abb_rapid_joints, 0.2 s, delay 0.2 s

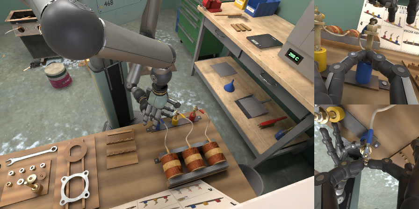R joints 93 12 -124 108 -56 -5 -107, 396 -45 145, -4 1 -100, 34 -94 -2, 4, tips 0 -13 129, 23 79 145, 0 9 131, -23 78 145. L joints -9 -3 -63 47 67 44 131, 376 -35 63, 94 -28 19, -30 -95 10, 0, tips 0 7 144, 23 -93 137, 0 -5 147, -23 -93 137. Torso joints 894. Base. Camera 728 -372 762, -46 44 -77, 67 74 3
T_ROB_R: MoveAbsJ [93.1,12.2,-124.2,108.3,-56.3,-4.9,-106.8], vmax, fine, tool0;
T_ROB_R: g_MoveTo 3.8;
T_ROB_R: Set_thumb [0.0,-12.7,129.3];
T_ROB_R: Set_index [23.0,78.8,144.7];
T_ROB_R: Set_middle [0.0,8.8,130.8];
T_ROB_R: Set_ring [-23.0,77.7,145.3];
T_ROB_L: MoveAbsJ [-8.5,-2.6,-62.6,47.5,66.6,43.7,131.3], vmax, fine, tool0;
T_ROB_L: g_MoveTo 0.0;
T_ROB_L: Set_thumb [0.0,7.0,143.6];
T_ROB_L: Set_index [23.0,-92.7,137.0];
T_ROB_L: Set_middle [0.0,-5.5,147.2];
T_ROB_L: Set_ring [-23.0,-92.6,137.0];
Set_torso [894.4];
Set_base [0.0,0.0,0.0];

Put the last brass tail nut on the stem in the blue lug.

T_ROB_R: MoveAbsJ [91.9,12.0,-124.8,107.3,-55.6,-5.6,-107.5], vmax, fine, tool0;
T_ROB_R: g_MoveTo 0.0;
T_ROB_R: Set_thumb [0.0,-3.8,124.0];
T_ROB_R: Set_index [23.0,78.4,144.9];
T_ROB_R: Set_middle [0.0,-5.1,122.4];
T_ROB_R: Set_ring [-23.0,77.6,145.4];
T_ROB_L: MoveAbsJ [-7.6,-3.1,-62.4,47.0,65.9,43.1,131.1], vmax, fine, tool0;
T_ROB_L: g_MoveTo 0.3;
T_ROB_L: Set_thumb [0.0,3.8,143.0];
T_ROB_L: Set_index [23.0,-92.2,137.3];
T_ROB_L: Set_middle [0.0,6.1,142.8];
T_ROB_L: Set_ring [-23.0,-92.5,137.1];
Set_base [0.1,0.0,0.0];
